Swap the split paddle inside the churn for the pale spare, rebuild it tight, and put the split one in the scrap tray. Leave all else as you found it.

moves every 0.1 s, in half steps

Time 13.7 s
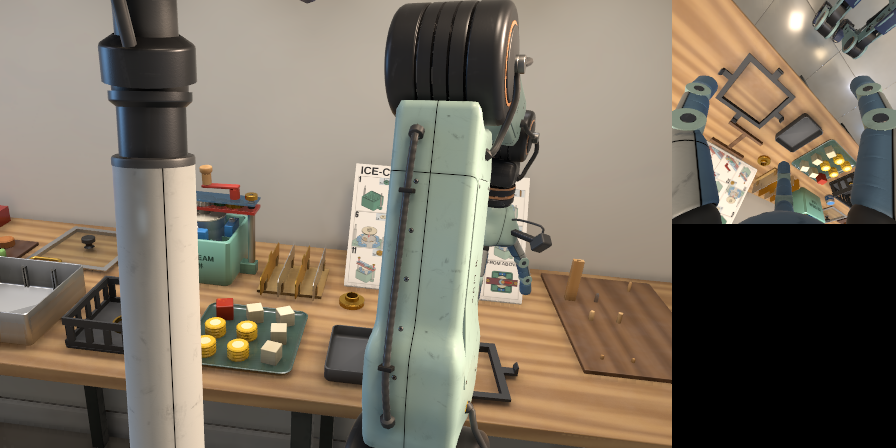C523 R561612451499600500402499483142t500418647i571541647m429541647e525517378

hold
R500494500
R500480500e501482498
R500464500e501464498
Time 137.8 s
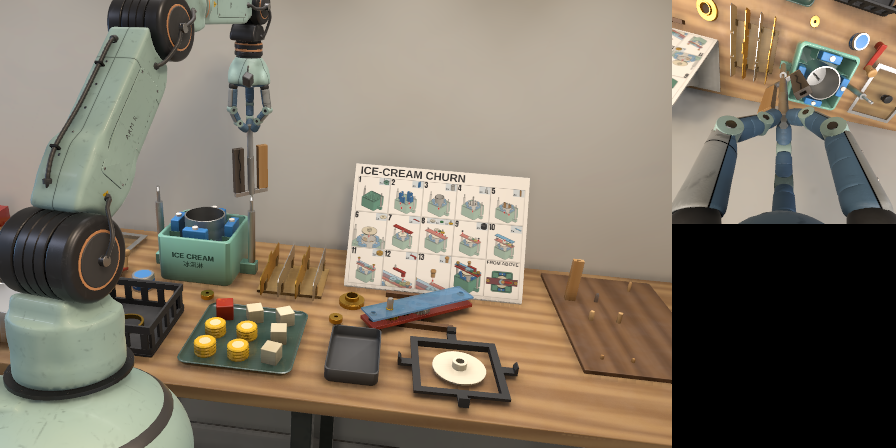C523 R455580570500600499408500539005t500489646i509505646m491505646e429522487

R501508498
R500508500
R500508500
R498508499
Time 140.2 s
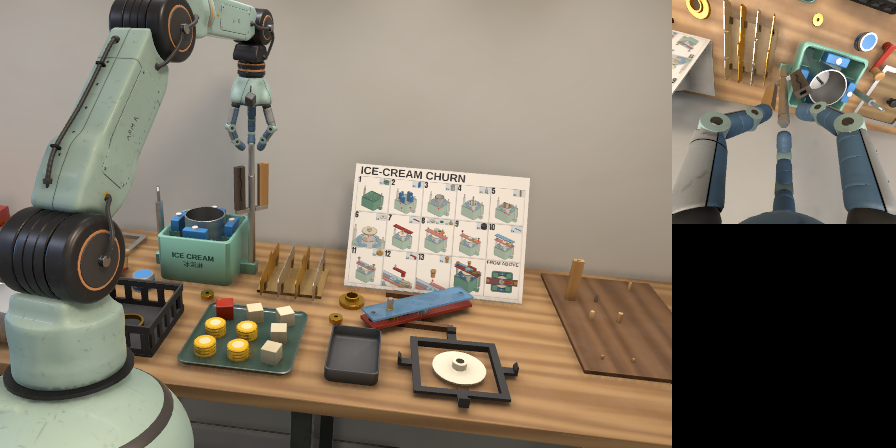C523 R456589570498600499408499539030t500477646i520512647m480511646e429522487

R497466497504502498500
R494462495510506495500t500494500i506503500m494503500
R484478488522512487500t500493500i506504500m493504500
R473500479535522480500
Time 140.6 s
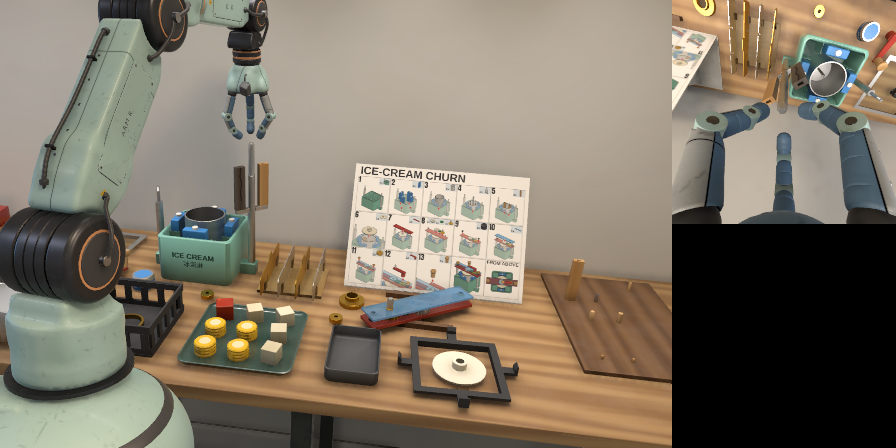C523 R454583569504600508410500544039t500472646i524514647m476514646e426516480

R462518470548530472500
R459532468551534465500
R461536472546530465500
R467534480537524469500
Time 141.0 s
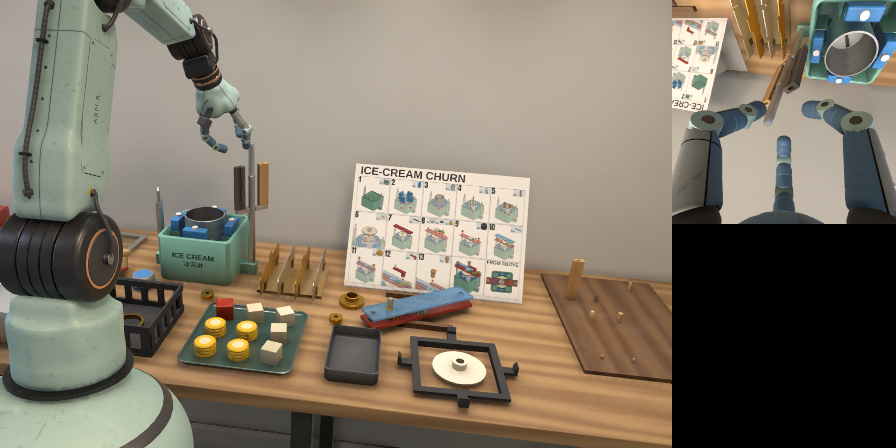C523 R447588563532587537423501564045t500470646i526515647m473515646e415503459

R470536482533524471500
R470540482530524471500
R472550484529524470500
R481554494526518473500
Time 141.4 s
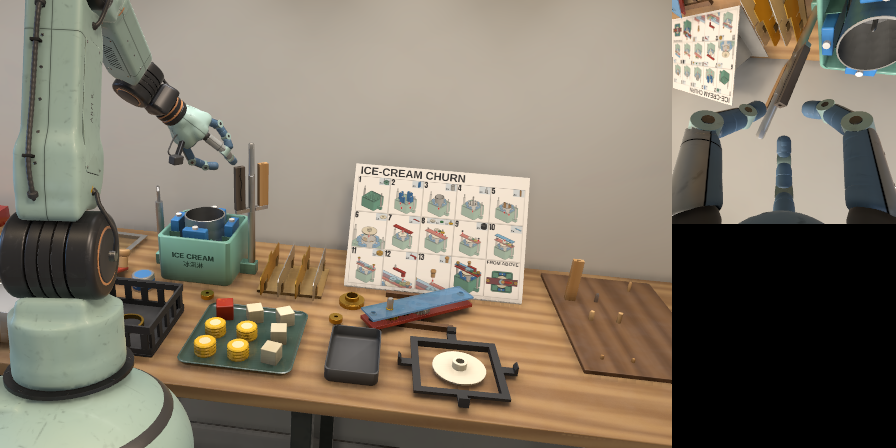C523 R441597559557567546436502577045t500470646i526516647m473515646e410503459

R502546510518510482500
R521538518509506492500
R531534522
R530528523
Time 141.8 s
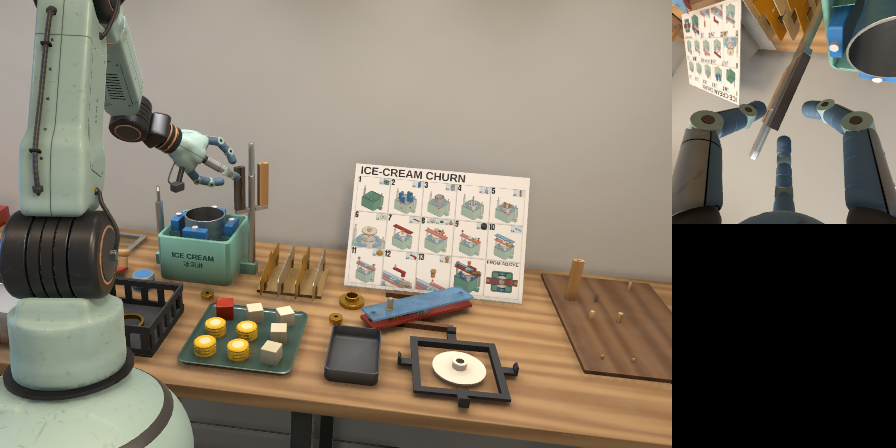C523 R445607562566558549440501580045t500470646i526516647m473515646e409508470

R526520519
R516512512t500510500i491494500m509495500
R506506505t500511500i490493500m510494500
R502502501t500512500i489493500m510494500
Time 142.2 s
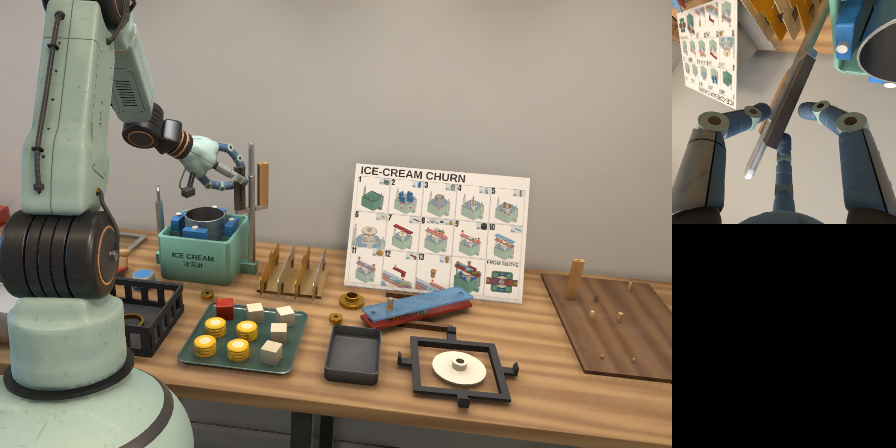C523 R448610565565558549440501580031t500477646i520512647m479512647e410510473

Rt500505500i495497499m509495500
Rt500505500i495497499m504498500
Rt500501500i498499500
Rt500503498i495497498m503498498
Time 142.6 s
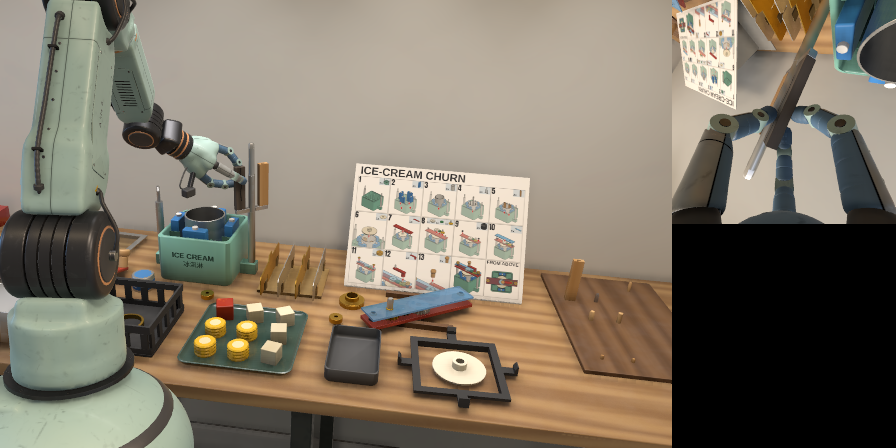C523 R448610565565558549440501580018t500483647i514508647m486509647e410510474

Rt500506497i492495496m507495496
Rt500509495i490494494m509494494
Rt500509496i493495496m507495496
Rt500510496i496495497m504495497
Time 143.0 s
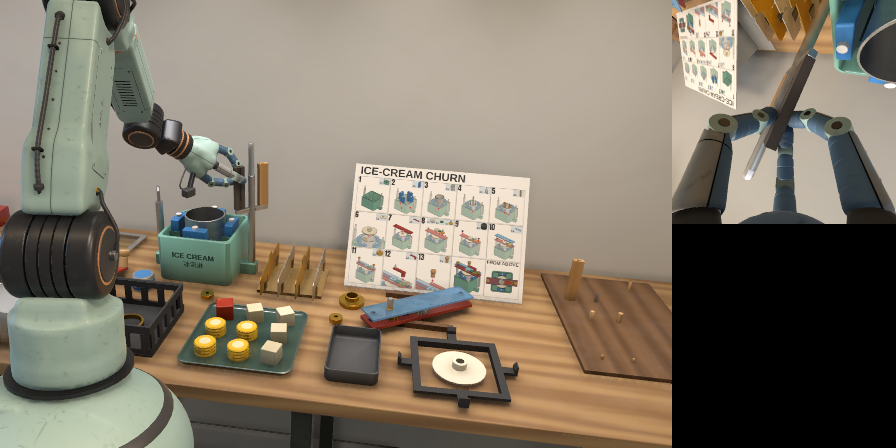C523 R448610565565558549440501580010t500484646i508507644m491508644e410510474

Ri498494498m502494498
Rm501494499
Rt500508497i499494499
hold
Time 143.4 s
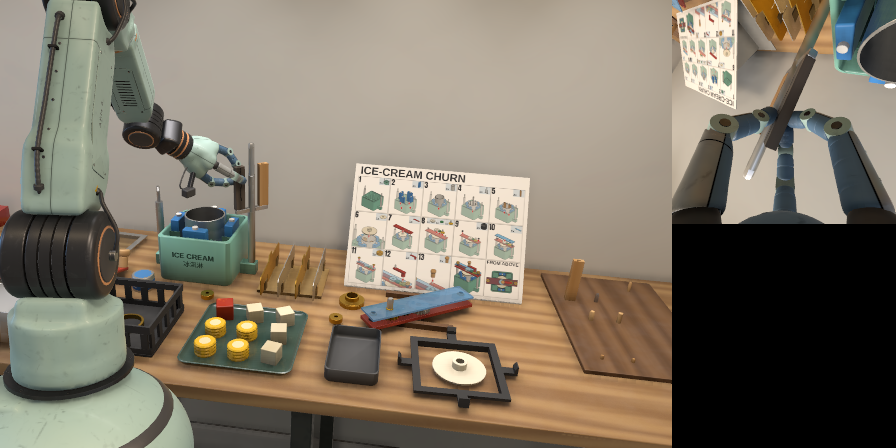C523 R448610565565558549440501580010t500484646i508507644m491507644e410510474

R500494500t500509495i499493498m501493498
R500482500
R500462500t500510495i499494498m500493498
R501438498
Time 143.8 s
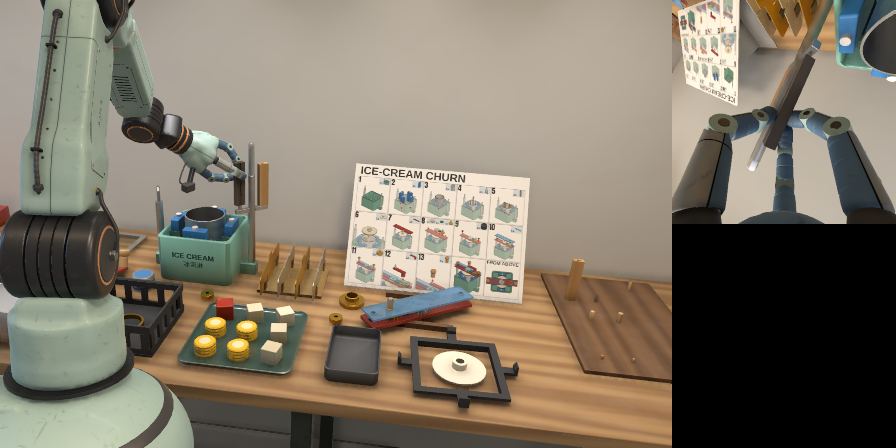C523 R448607565565558549440501580010t500483646i508506644m491507644e410509471

R501418498
R500408500i500494499m499494499
R501404498
R504398495499500502500
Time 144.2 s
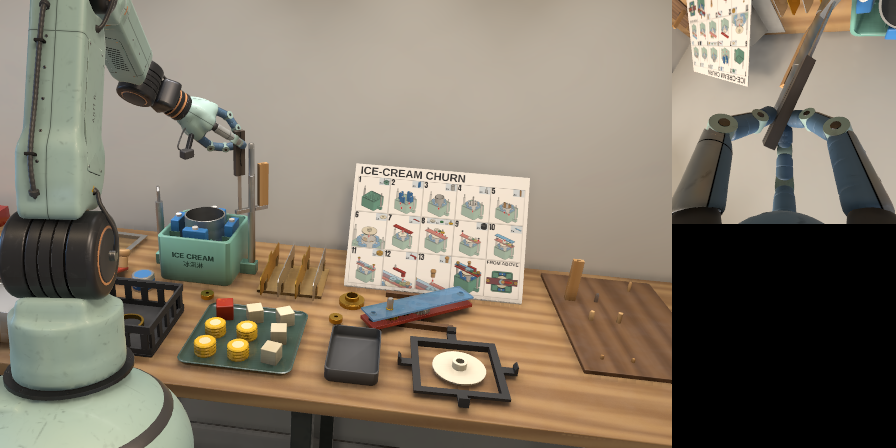C523 R448586565565558549440500580010t500483646i508506644m491506644e411503460

R509404489496498505500i501493498
R512424486496496505500
R516452482495494506500
R524484476492494509500
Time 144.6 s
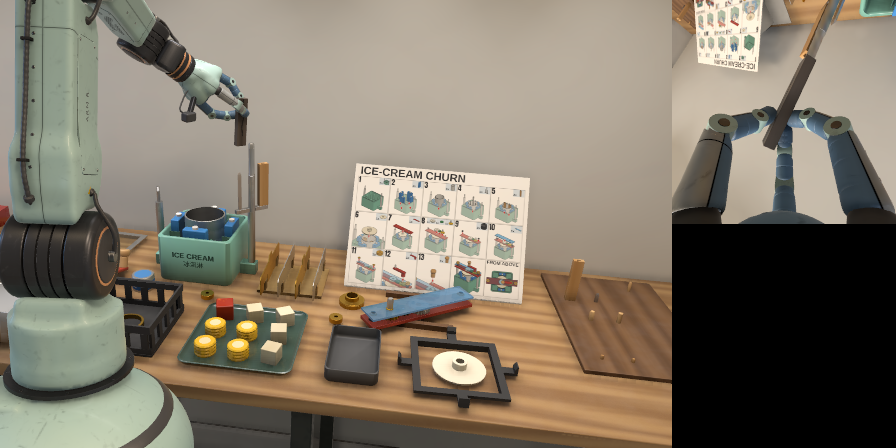C523 R451570562561562549437500578010t500483646i509506644m491506644e412499449

R532512466490490512500
R539538457484486515500
R547554448480484520500
R555566439478482523500
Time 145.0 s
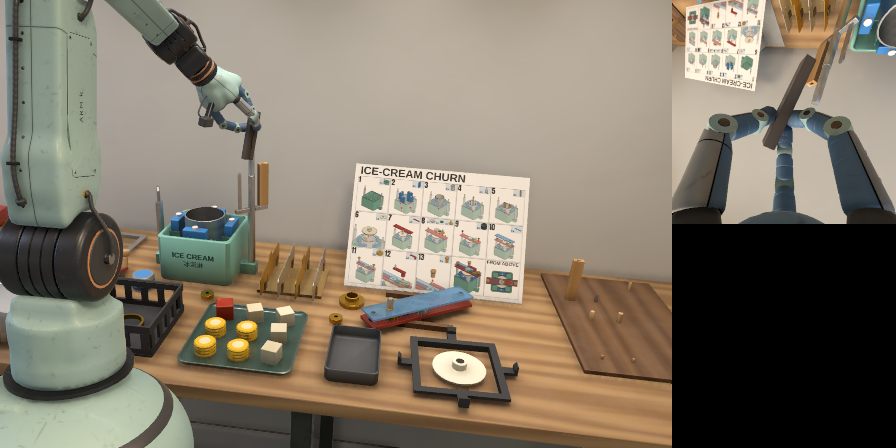C523 R459577553548574547430500572010t500483646i509506644m491506644e413498443

R558568436476482522500
R559570435473480522500
R561572436472480521500t500511495i502493499m499494499
R559572438472480521500
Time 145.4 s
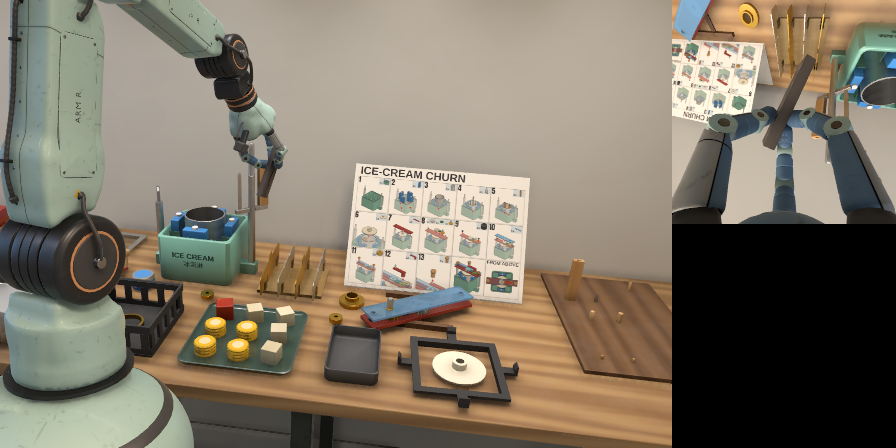C523 R472592538529588537421500561010t500483646i509506644m491506644e416498445

R558572436470480519500
R558570439472480518500
R559570438470480516500
R561572436468480515500
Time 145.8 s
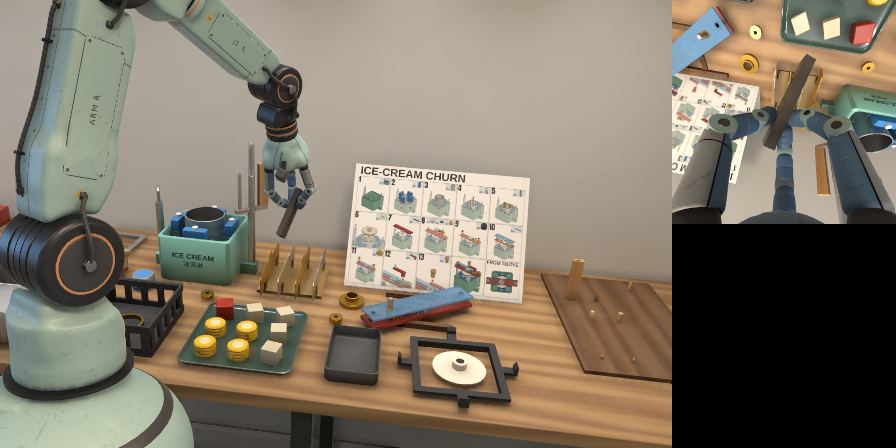C523 R484609523510597520412499548010t500483646i509506644m491506644e427502455

R559570438470480514500
R559572438468480512500
R559572438467480511500
R559572438468480509500
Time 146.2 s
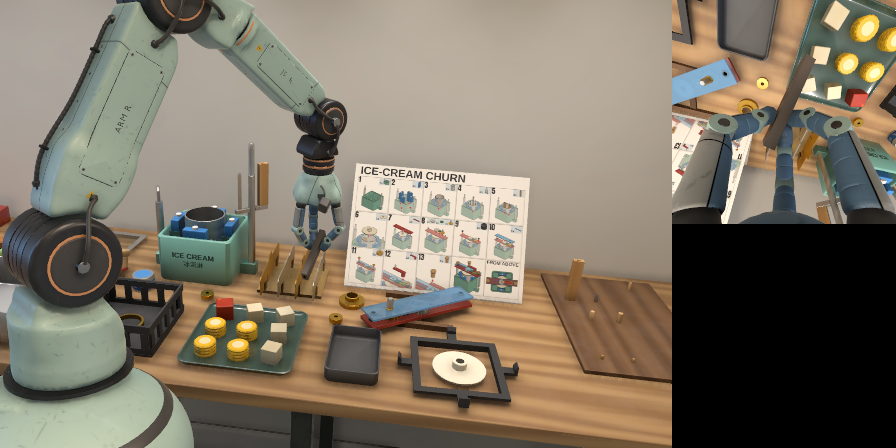C523 R495622510500600501407499536010t500483646i509506644m491506644e442511465

R559572438468480509500
R559572438468480507500
R555568442469482505500
R549560450472484505500
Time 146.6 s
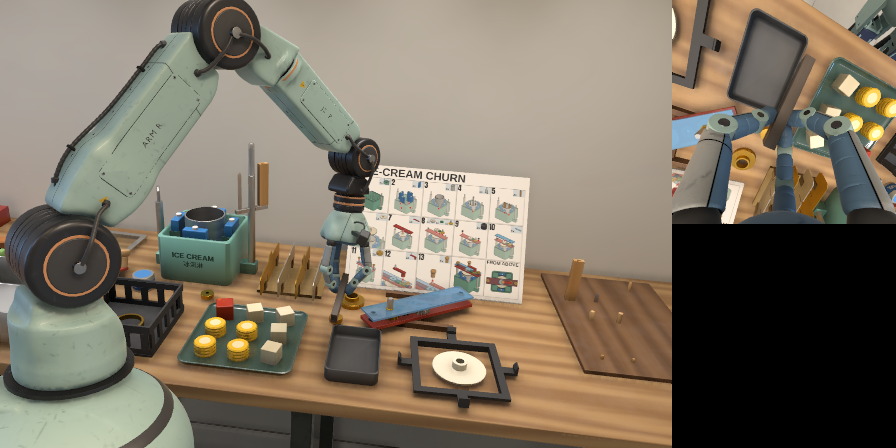C523 R509640494493596474402498520010t500483646i509506644m491506644e458523472

R540548460477488502500
R525530474484492500500
R512516486493494499500
hold
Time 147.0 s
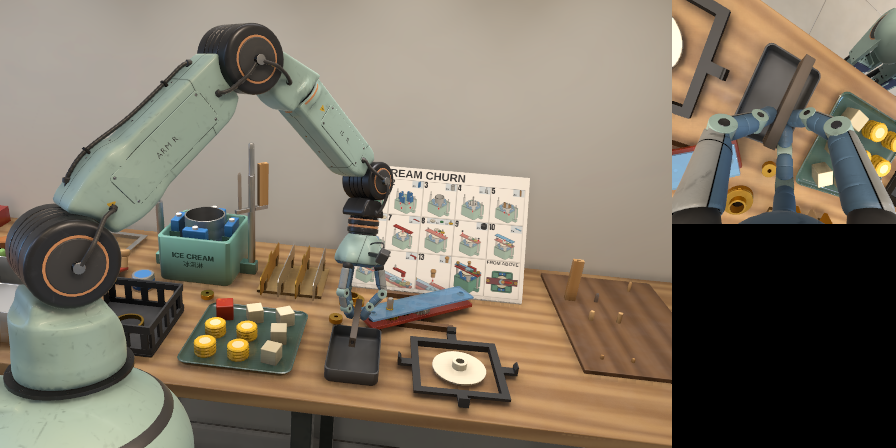C523 R515648487494592462401499513010t500483646i509506644m491506644e464531476

R501500498498500499500
hold
hold
R500514500503498500500
